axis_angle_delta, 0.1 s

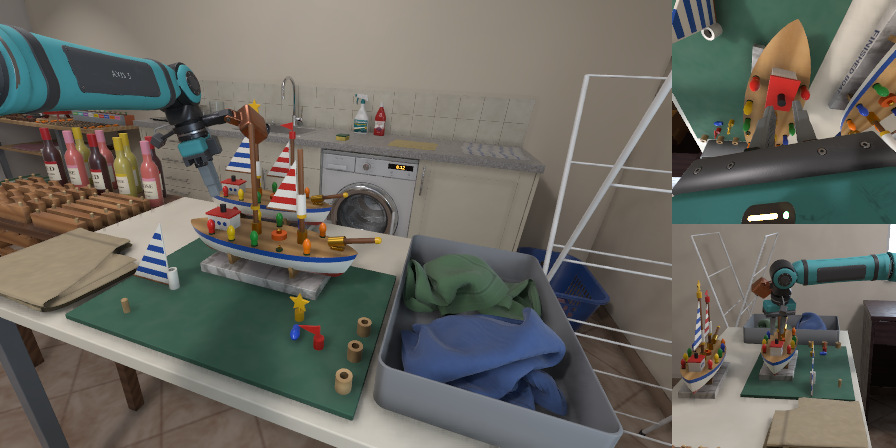R 838 187 206, 14 -24 -96, 86 51 0, 25. Base. Camera 276 -338 443, 86 33 -40, 38 -92 5

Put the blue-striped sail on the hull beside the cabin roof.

position: -4.0 3.3 1.6; rotation: -0.26 -0.15 -0.95 9.4; gripper: 2.2
base: 0.0 0.0 0.0
